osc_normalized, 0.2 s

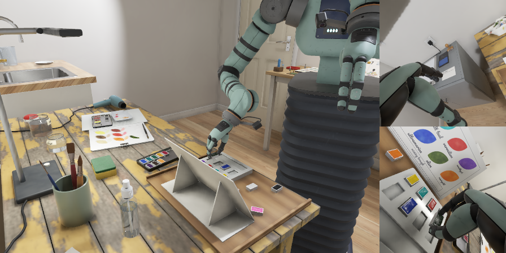R 362 -326 805, -1 -19 -98, 90 -43 7, 15, tips 13 21 104, 13 59 105, 5 38 54. L 566 -3 1089, 0 0 -100, -100 0 0, 81, tips 13 10 103, 18 -89 104, 3 -89 105. Base. Camera 1067 -34 1209, -81 -44 -37, -48 88 -1

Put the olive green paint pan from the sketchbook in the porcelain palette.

[0.008, 0.087, -0.036, -0.015, 0.000, 0.000, 1.00, 0.000, 0.000, 0.000, 0.000, 0.000, 0.000, 0.000, 0.000, 0.000, 0.000, 0.000, 0.000, 0.000, 0.000, 0.000, -1.00, 0.000, 0.000, 0.000, 0.000, 0.000, 0.000, 0.000, 0.000, 0.000, 0.000, 0.000, 0.000]
